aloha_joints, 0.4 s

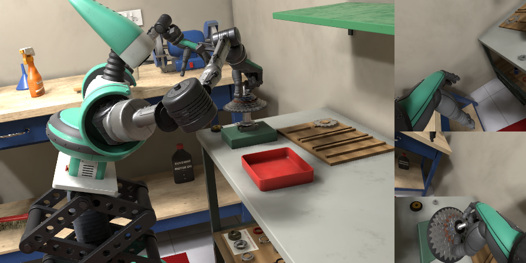R joints 135 58 -87 116 101 -69 18, 512 -106 963, 1 0 -100, 72 70 1, 28, tips 17 17 107, 16 77 108, 6 43 73, -10 40 65, -21 39 58. L joints 83 83 -22 129 88 -97 42, 453 297 985, 0 -1 -100, -100 0 0, 96, tips 15 12 123, 21 -106 124, 4 -106 125, -13 -107 122, -28 -104 102. Torso joints 92. Base. Camera 109 -1364 1315, 18 93 -32, 97 -22 -12
[1.450, 1.449, -0.381, 2.256, 1.534, -1.691, 0.738, 1.00, 0.015, 0.012, 0.123, 0.021, -0.106, 0.124, 0.004, -0.106, 0.125, -0.013, -0.107, 0.122, -0.028, -0.104, 0.102, 2.350, 1.010, -1.519, 2.030, 1.759, -1.210, 0.318, 0.29, 0.017, 0.017, 0.107, 0.016, 0.077, 0.108, 0.006, 0.043, 0.073, -0.010, 0.040, 0.065, -0.021, 0.039, 0.058, 0.092, 0.000, 0.000, 0.000]

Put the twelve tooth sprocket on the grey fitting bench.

[1.449, 1.451, -0.380, 2.257, 1.535, -1.689, 0.738, 1.00, 0.015, 0.012, 0.123, 0.021, -0.106, 0.124, 0.004, -0.106, 0.125, -0.013, -0.107, 0.122, -0.028, -0.104, 0.102, 2.403, 0.994, -1.536, 2.003, 1.799, -1.226, 0.308, 0.13, 0.017, 0.022, 0.106, 0.017, 0.071, 0.107, 0.007, 0.044, 0.069, -0.010, 0.040, 0.061, -0.021, 0.039, 0.055, 0.092, 0.000, 0.000, 0.000]
